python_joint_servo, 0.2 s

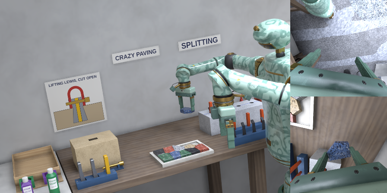R joints 103 77 -96 93 -123 106 -62, 459 -484 960, 0 -1 -100, 71 -71 0, 68. L joints 130 76 -101 106 153 -136 82, 416 422 1107, 0 0 -100, 0 100 0, 110. Torso joints 300. Base. Camera 646 1672 1608, 2 -97 -25, -99 2 -14
right.servo_j([1.790, 1.336, -1.684, 1.630, -2.147, 1.845, -1.075])
right.gripper.move(0.068)
left.servo_j([2.271, 1.327, -1.765, 1.844, 2.679, -2.366, 1.423])
left.gripper.move(0.110)
torso.move(0.300)
base.move(0.000, 0.000, 0.000)

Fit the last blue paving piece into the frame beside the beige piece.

right.servo_j([1.712, 1.257, -1.654, 1.730, -2.151, 1.789, -0.737])
right.gripper.move(0.058)
left.servo_j([2.272, 1.328, -1.765, 1.845, 2.679, -2.366, 1.423])
